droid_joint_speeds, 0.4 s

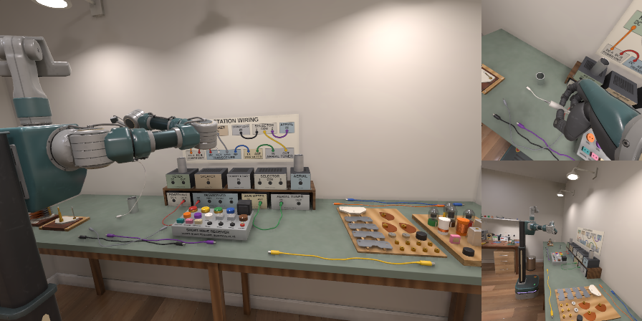R joints 90 45 -76 128 76 -78 83, 431 1 329, -21 31 -93, 97 14 -18, 0, tips 19 35 106, 21 55 108, 7 45 63, -10 43 56, -23 42 51. Torso joints 775. Base. Camera -470 -698 529, 96 21 -21, 20 -98 -6

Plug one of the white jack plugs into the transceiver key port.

[-0.08, 0.31, -0.12, -0.17, -0.20, -0.13, 0.44, 1.00, 0.000, 0.002, 0.000, 0.001, 0.000, 0.000, 0.000, 0.000, 0.000, 0.000, 0.000, 0.000, 0.002, -0.002, 0.000, -0.008, 0.000, 0.000, 0.000]
